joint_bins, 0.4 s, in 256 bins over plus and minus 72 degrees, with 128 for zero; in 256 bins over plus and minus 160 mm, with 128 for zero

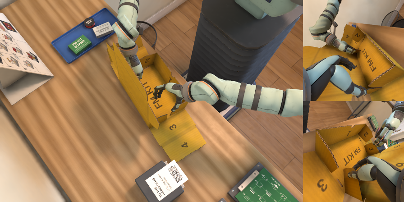R joints 55 32 -43 82 88 -87 -18, 547 -99 48, 20 -25 -95, 12 97 -22, 0, tips 17 44 103, 17 57 104, 3 45 108. L joints 70 54 -75 99 82 -35 -20, 541 85 93, 45 -2 -89, -10 99 -7, 59, tips 13 -3 104, 17 -71 105, 4 -76 105. Torso joints 286. Base. Camera 816 345 979, -25 -31 -92, -76 65 -1

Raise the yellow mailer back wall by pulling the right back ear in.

128 128 128 128 128 128 128 0 128 128 128 128 128 128 128 128 128 117 135 133 140 94 135 126 141 128 124 128 128 133 128 128 133 128 128 128 128 128
